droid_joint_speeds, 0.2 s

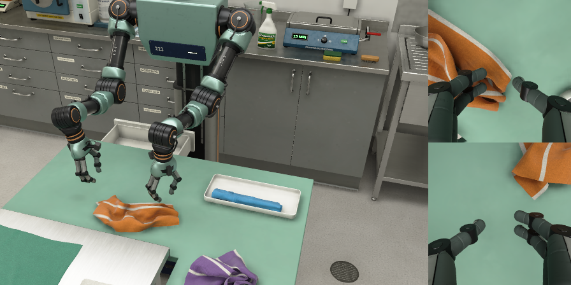R joints 36 -3 70 13 -108 6, 586 -154 920, -5 26 -96, 100 0 -5, 40, tips 0 -29 146, 12 28 146, -12 28 147. L joints 38 -14 64 -9 -102 -32, 602 114 908, 0 -3 -100, -78 63 -2, 35, tips 0 27 146, 12 -26 146, -12 -26 147. Torso joints 780. Base. Camera 1689 589 1884, -81 -23 -55, -28 96 1

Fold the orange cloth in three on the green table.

[0.00, 0.00, 0.00, 0.00, 0.00, 0.00, 0.68, 0.000, 0.000, 0.000, 0.000, 0.000, 0.000, 0.000, 0.000, 0.000, 0.07, -0.01, -0.19, -0.04, 0.11, -0.65, 0.72, 0.000, 0.000, 0.000, 0.000, 0.000, 0.000, 0.000, 0.000, 0.000, 0.000, 0.000, 0.000, 0.00]
